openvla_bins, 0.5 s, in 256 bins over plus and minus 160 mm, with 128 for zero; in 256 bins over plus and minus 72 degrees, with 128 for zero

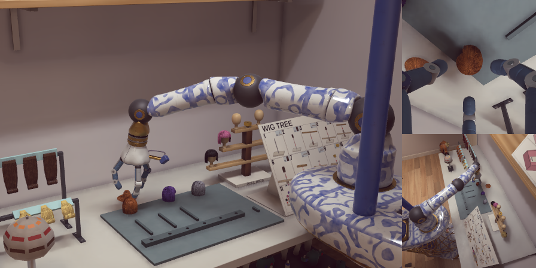R -215 166 1631, -16 93 34, -62 18 -76, 62, tips 0 -39 147, 34 20 147, -33 20 146. Base. Camera 747, 1 -95 -30

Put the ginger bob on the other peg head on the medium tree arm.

126 139 132 129 118 124 111 128 128 128 128 128 128 128 128 128 128 128 128
